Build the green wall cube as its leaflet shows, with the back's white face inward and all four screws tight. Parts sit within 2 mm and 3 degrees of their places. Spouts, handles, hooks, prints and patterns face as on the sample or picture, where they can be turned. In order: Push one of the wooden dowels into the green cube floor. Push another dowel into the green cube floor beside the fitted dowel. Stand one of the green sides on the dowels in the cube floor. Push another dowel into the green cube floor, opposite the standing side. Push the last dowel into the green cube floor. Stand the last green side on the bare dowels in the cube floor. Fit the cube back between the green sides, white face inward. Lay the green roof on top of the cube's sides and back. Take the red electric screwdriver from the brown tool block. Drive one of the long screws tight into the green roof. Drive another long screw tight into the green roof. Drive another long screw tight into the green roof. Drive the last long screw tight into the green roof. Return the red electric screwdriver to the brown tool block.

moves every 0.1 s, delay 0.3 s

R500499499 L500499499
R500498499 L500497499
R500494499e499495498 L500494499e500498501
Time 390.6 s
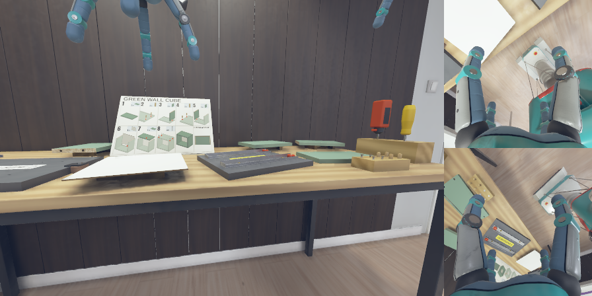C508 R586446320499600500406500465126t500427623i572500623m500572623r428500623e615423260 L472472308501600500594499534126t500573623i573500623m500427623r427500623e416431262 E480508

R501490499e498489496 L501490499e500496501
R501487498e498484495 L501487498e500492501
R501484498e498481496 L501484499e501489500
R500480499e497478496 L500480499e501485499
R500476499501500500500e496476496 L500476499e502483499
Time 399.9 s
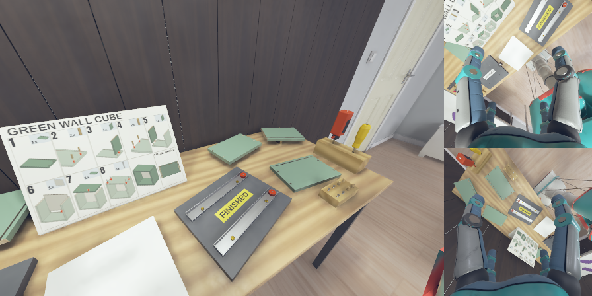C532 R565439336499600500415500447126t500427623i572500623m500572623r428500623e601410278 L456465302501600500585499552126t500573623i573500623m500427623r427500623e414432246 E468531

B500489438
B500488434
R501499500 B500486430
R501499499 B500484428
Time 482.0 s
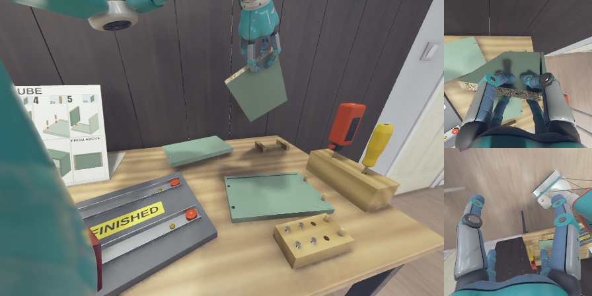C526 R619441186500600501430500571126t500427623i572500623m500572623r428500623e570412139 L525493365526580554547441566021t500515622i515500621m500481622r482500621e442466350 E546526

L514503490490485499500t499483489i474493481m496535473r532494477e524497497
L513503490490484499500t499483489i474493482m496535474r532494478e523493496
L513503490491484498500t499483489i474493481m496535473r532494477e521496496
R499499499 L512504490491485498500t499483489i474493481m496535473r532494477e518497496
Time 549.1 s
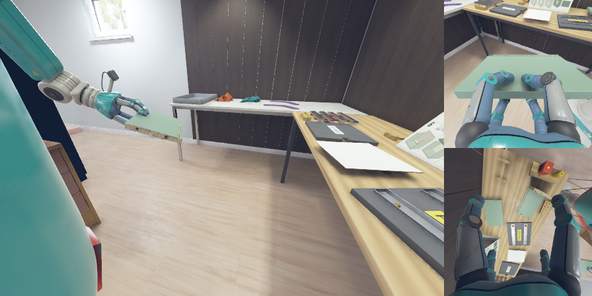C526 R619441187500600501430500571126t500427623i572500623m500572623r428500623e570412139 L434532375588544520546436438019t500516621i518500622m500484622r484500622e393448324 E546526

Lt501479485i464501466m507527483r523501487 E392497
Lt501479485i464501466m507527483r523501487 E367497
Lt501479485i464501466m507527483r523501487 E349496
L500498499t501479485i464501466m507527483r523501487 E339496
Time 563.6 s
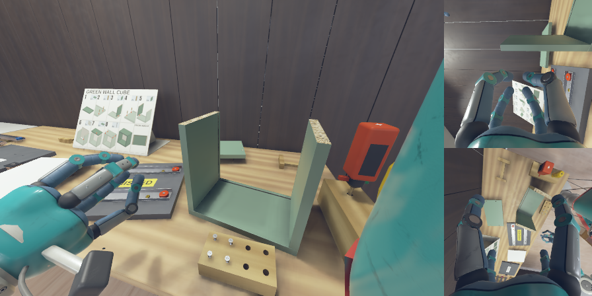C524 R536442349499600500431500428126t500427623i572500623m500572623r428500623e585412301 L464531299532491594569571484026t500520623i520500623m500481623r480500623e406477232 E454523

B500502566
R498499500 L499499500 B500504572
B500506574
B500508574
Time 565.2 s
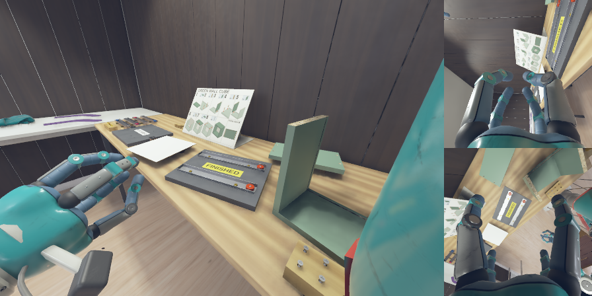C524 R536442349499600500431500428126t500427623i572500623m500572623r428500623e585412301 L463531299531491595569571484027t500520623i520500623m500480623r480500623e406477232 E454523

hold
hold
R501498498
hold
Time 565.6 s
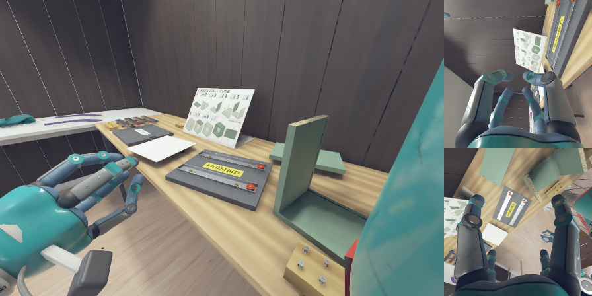C524 R536442349499600500431500428126t500427623i572500623m500572623r428500623e585412301 L463531299532491594569571484027t500520623i520500623m500480623r480500623e406477232 E454523

R501499500 B500500500
hold
R500499500
hold
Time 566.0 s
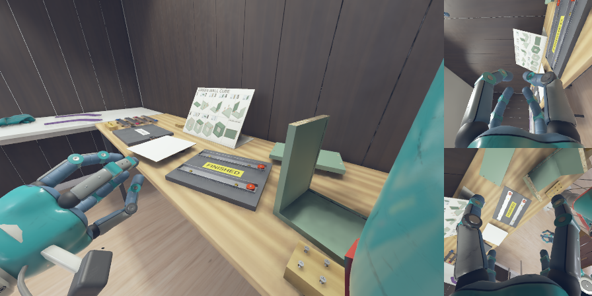C524 R536442349499600500431500428126t500427623i572500623m500572623r428500623e585412301 L463531299532491594569571484027t500520623i520500623m500480623r480500623e406477232 E454523

hold
hold
B499500500
B496500500
B495500500
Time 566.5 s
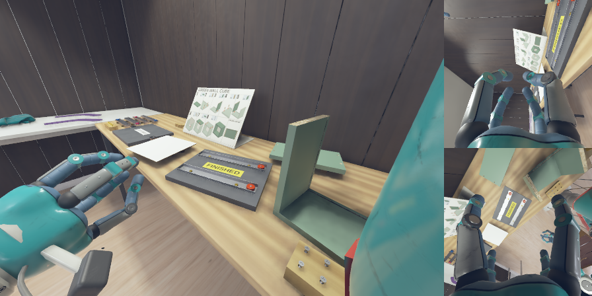C524 R536442349499600500431500428126t500427623i572500623m500572623r428500623e585412301 L463531299532491594569571484027t500520623i520500623m500480623r480500623e406477232 E454523

B495500500
B500500499
B502500490
B501500474
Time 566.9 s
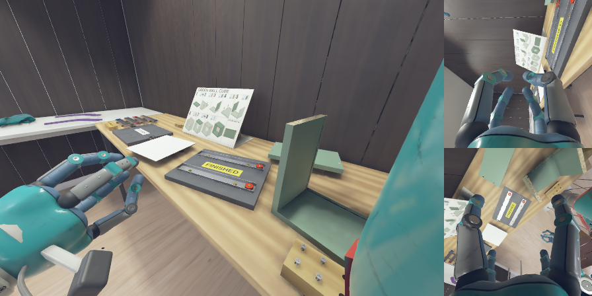C524 R536442349499600500431500428126t500427623i572500623m500572623r428500623e584412301 L463531299532491594569571484027t500520623i520500623m500480623r480500623e406477233 E454523

R502499499 B500500459
L504497498 B500498456
R502499499 B500496465
B501496479
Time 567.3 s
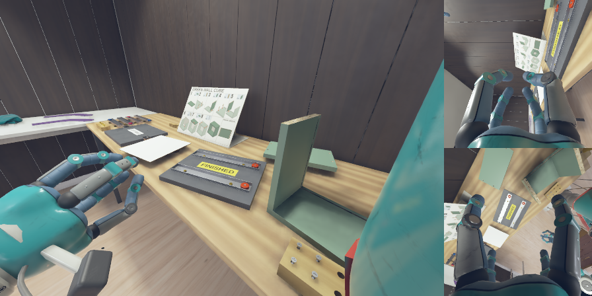C524 R536442349500600500431500428126t500427623i572500623m500572623r428500623e584412302 L463531299532491594569570483027t500520623i520500623m500480623r480500623e406477230 E454523

R499499500 B508495492
R499498499 L500499498 B521495499
B536495506
B547497515
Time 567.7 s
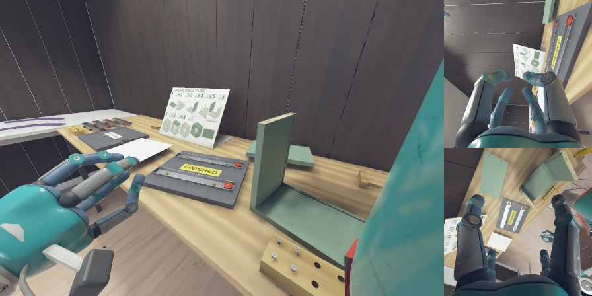C524 R536442349499600500431499428126t500427623i572500623m500572623r428500623e585412301 L464531299531491595569570483027t500520623i520500623m500480623r480500623e406477232 E454523

B553498517
B555498517
B550499516
B540499516
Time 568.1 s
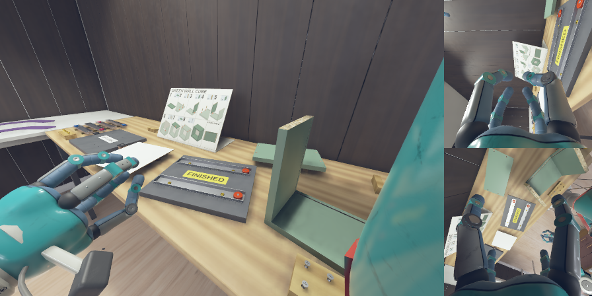C524 R536442349499600500431500428126t500427623i572500623m500572623r428500623e587412298 L463531299531491595569570484027t500520623i520500623m500480623r480500623e408477230 E454523

B527499515
B514499515
B514500515
B525501516
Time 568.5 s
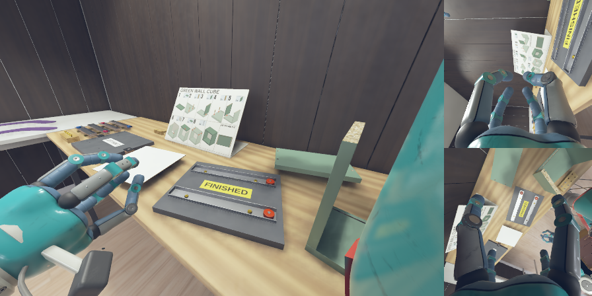C524 R536442349500600500431500428126t500427623i572500623m500572623r428500623e587412299 L464531299532491594569570483027t500520623i520500623m500480623r480500623e408477231 E454523

B539502524
R493501505 B548502530
L496500502 B552502532
B549503532
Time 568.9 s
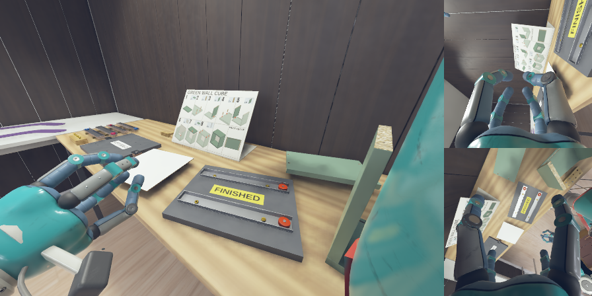C523 R536442349499600501431500428126t500427623i572500623m500572623r428500623e586412300 L463531299532491594569571484027t500520623i520500623m500480623r480500623e406478232 E454523

B539504524
B525505511
B511506496
L505497497 B502506482
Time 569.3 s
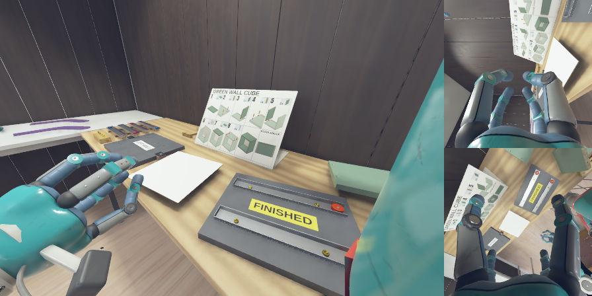C524 R536442349499600500431500428126t500427623i572500623m500572623r428500623e587412298 L463531299532491594569570483027t500520623i520500623m500480623r480500623e408477231 E454523

B500506472
R501499500 B500505461
B500505447
R502499500 L501499501 B500504436
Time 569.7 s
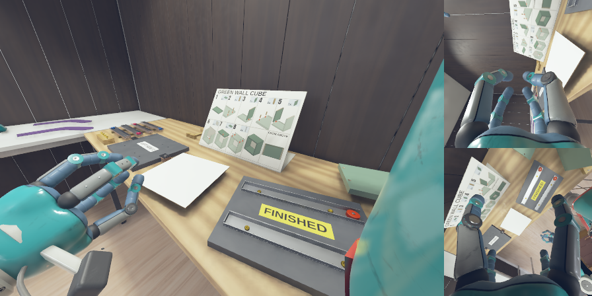C524 R536442349499600500431500428126t500427623i572500623m500572623r428500623e584412301 L464531299532491594569571484027t500520623i520500623m500480623r480500623e405477232 E454523

B500502432
B500499428
R500500501 B500498426
B501496429
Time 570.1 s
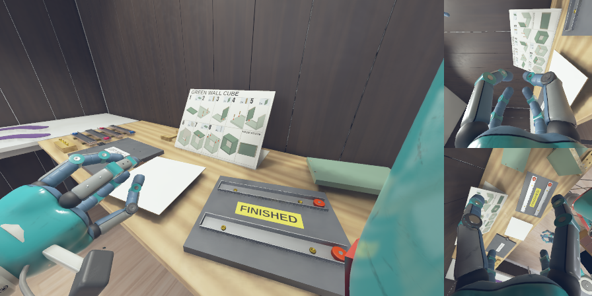C524 R536442349499600500431500428126t500427623i572500623m500572623r428500623e583412303 L464531299532491594569571484027t500520623i520500623m500480623r480500623e405477230 E454523

B501494437
B501492446
B501491457
B501490473
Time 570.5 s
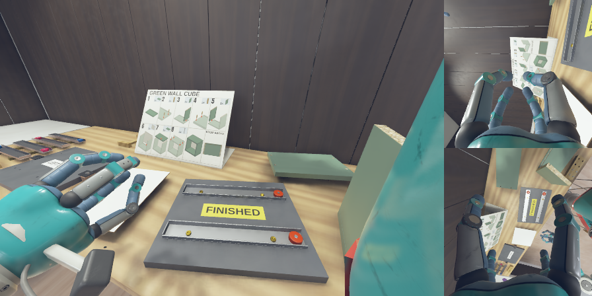C524 R536442349499600500431500428126t500427623i572500623m500572623r428500623e583412303 L464531299532491594569571484027t500520623i520500623m500480623r480500623e406477230 E454523

R499499500 B500488489
R498499500 L499499499
hold
hold
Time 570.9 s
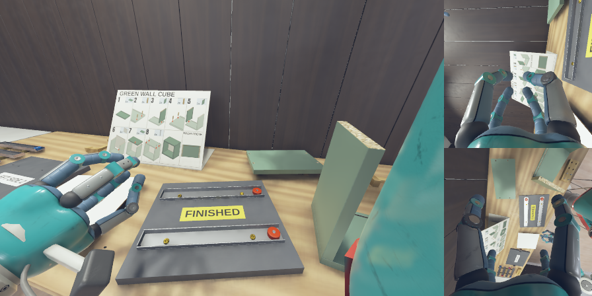C524 R536442349499600500431500428126t500427623i572500623m500572623r428500623e585412301 L464531299532491595569570483027t500520623i520500623m500480623r480500623e406477232 E454523

hold
hold
hold
hold
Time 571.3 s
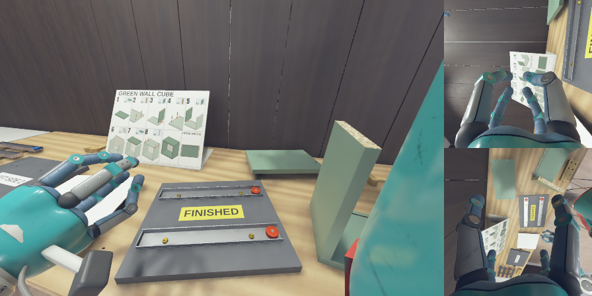C524 R536442349499600500431500428126t500427623i572500623m500572623r428500623e585412301 L463531299532491594569570483027t500520623i520500623m500480623r480500623e406477232 E454523

hold
B500500500 E501500
E516501
E545504
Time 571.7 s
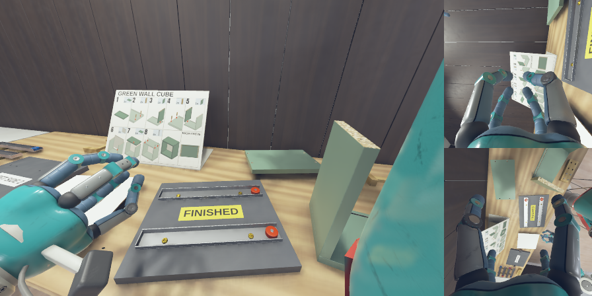C524 R536442349499600500431500428126t500427623i572500623m500572623r428500623e585412301 L463531299532491594569571484027t500520623i520500623m500480623r480500623e406477232 E454523

E577507
E598509
E600510
E580508
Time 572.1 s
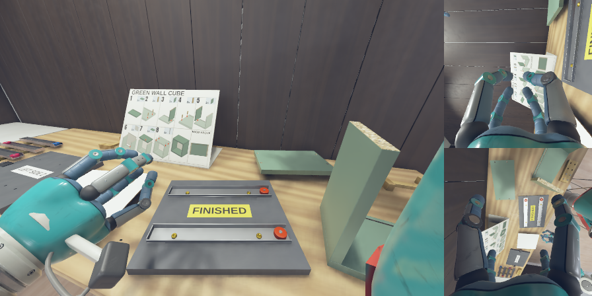C524 R548442345499600500424500435126t500427623i572500623m500572623r428500623e592412292 L471531302541491591567571477027t500520623i520500623m500480623r480500623e407477242 E460524

R500499499
hold
hold
hold
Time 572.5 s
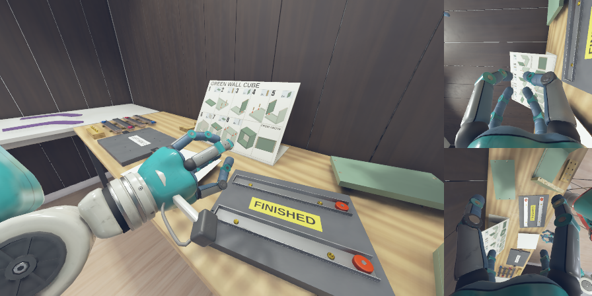C526 R589441317499600500405500469126t500427623i572500623m500572623r428500623e609411251 L501530307573491568553571453027t500520623i520500623m500480623r480500623e419476276 E482526

hold
hold
hold
L491503502494497496500
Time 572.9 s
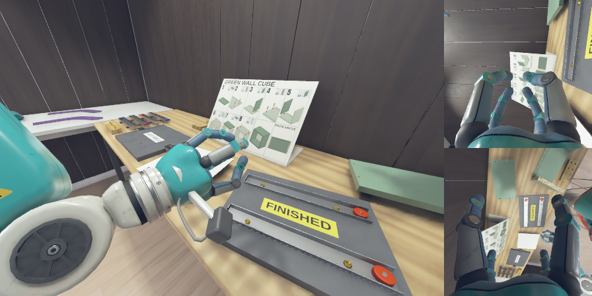C527 R593441313499600500404500473126t500427623i572500623m500572623r428500623e610411246 L505530307576491565551571450027t500520623i520500623m500480623r480500623e421476279 E485526

L483507505487495492500
L480509507485494490500
L480509507485494490500
L481509507484494490500
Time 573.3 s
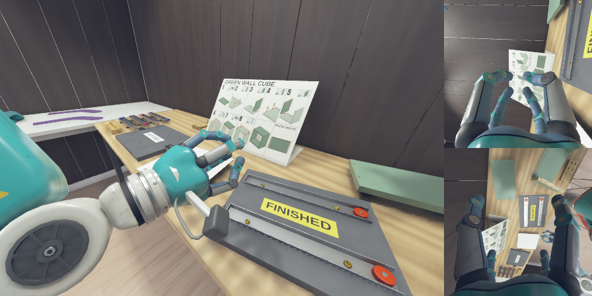C527 R593441313499600500404500473126t500427623i572500623m500572623r428500623e610411246 L502531308573493568555565448027t500520623i520500623m500480623r480500623e420477279 E485526

L481508507484495490500
L480508507485494490500
L480509507485494490500
L481509507485494490500e485503494
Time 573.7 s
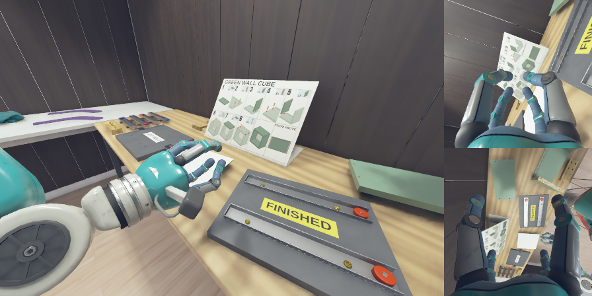C527 R593441313499600500404500473126t500427623i572500623m500572623r428500623e610411246 L494535311567499575568543440027t500520623i520500623m500480623r480500623e412481277 E485526

L480508507485494490500e485500494
L480508507485494491500e486499494
L480509507485494491500
L481509507485495490500
